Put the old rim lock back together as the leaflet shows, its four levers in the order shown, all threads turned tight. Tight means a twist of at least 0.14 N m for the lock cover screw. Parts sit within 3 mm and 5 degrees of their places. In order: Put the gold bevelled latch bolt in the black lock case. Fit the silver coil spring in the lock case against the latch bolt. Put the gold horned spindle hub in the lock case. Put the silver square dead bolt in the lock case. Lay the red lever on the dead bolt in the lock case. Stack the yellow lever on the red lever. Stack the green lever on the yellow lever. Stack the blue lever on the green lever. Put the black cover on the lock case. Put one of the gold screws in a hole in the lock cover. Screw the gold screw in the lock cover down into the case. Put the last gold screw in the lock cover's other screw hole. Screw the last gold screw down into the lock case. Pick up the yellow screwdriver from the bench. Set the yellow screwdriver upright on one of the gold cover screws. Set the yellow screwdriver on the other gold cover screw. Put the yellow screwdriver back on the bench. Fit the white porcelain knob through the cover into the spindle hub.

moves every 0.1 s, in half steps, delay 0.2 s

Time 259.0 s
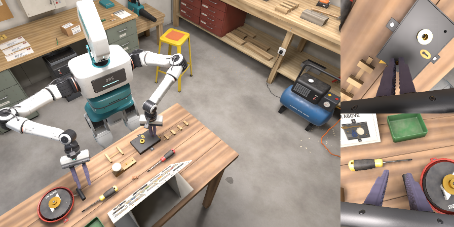C550 R395782366520582446406500465038e310715420 L475799455502600500404501528008e513705513

L502500501502620501500
L502500501502620501500e505510503
L502500501502620501500
L500500500502618501500
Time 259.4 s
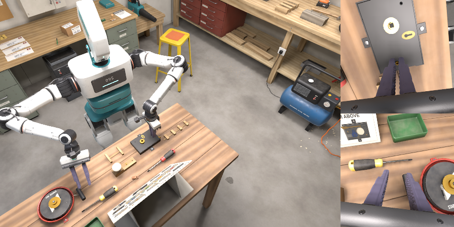C550 R395782366520582446406500465038e310715420 L475799455501600500473500596008e515708514

L500500500502618501500
L500500500502620501500e502508501
L500500500502620501500
L500500500502620501500
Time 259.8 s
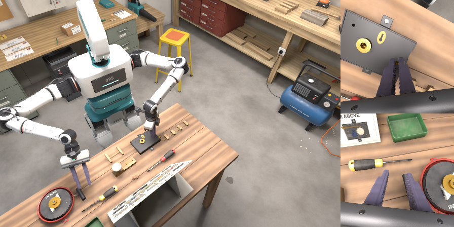C550 R396782366520582446406500465038e310715420 L475799455500600500548500588008e516710514

L500500500502620501500
L500500500502612501510e499502497
L500500500500570500505
hold
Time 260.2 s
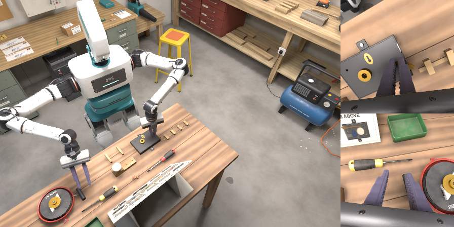C550 R396782366520582446406500465038e310715420 L475799455500600501599500513008e516712514

L500500500500504500500
hold
hold
L500500500500492500500
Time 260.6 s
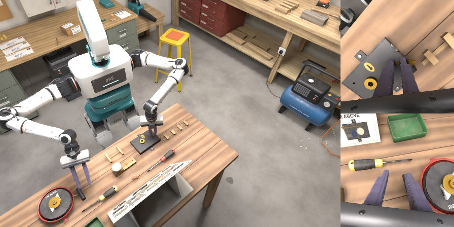C550 R395782366520582446406500465038e310715420 L475799455500600501600499508013e516712514

L500500500500450500500
L500502500498406499500
L500502500498384499500
L500500500498380499500e495486497
